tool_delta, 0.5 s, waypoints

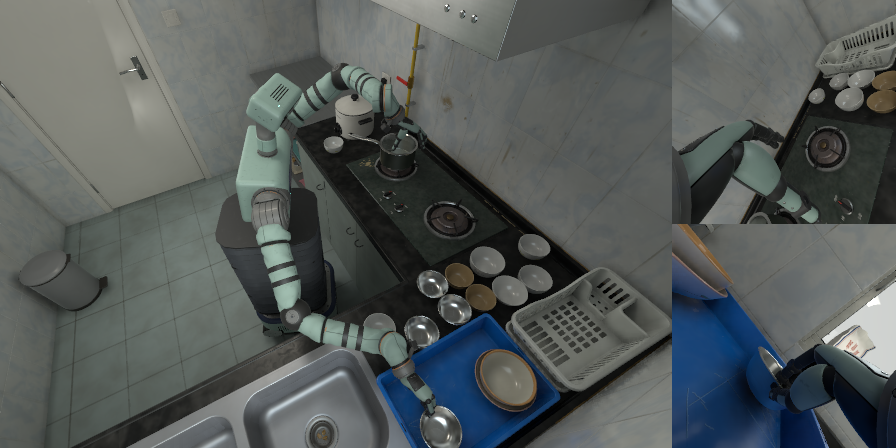R 203 1007 157, 22 84 -50, 47 -54 -70, 0, tips 14 34 103, 19 43 104, 5 42 105. L 212 658 879, 0 100 0, -100 0 -5, 81, tips 13 10 103, 18 -89 104, 3 -90 105. Base. Camera 1061, -4 77 64, 100 5 0

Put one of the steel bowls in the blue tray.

R500496506499499501500t499519492i497486493m499490494 L500500500 B500500500
